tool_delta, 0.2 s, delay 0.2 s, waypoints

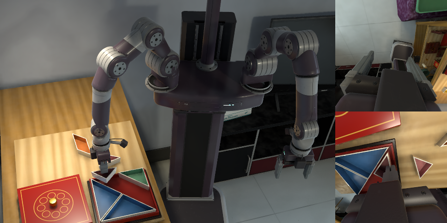R -206 1392 1223, 2 100 -7, -29 8 96, 2. L 491 1224 1076, 0 100 0, -100 0 -2, 94. Base. Camera 1485, 2 66 75, 100 -4 0

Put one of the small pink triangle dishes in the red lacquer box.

R500503525500500500498 L500500500 B500500501
